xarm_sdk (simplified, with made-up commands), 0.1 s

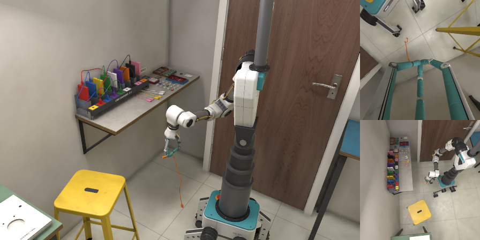R 408 -25 644, 12 -5 -99, 94 32 9, 0, tips 0 -3 201, 5 3 201, -6 4 202. Base. Camera -99 1287 1737, 28 -81 -52, -94 -35 4
arm.set_servo_cartesian([407.9, -24.5, 644.4, 174.6, 5.1, 108.4])
arm.set_gripper_position(0)
arm.move_thumb(0.0, -3.4, 200.5)
arm.move_index(5.0, 3.2, 201.1)
arm.move_middle(-6.4, 4.3, 201.5)
base.move(0.0, 0.0, 0.0)

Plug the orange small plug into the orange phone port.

arm.set_servo_cartesian([408.2, -24.8, 645.0, 174.6, 5.2, 108.4])
arm.set_gripper_position(19)
arm.move_thumb(0.0, 7.1, 196.7)
arm.move_index(-8.0, -5.1, 195.1)
arm.move_middle(7.0, -4.2, 196.0)
base.move(0.2, 0.0, 0.0)
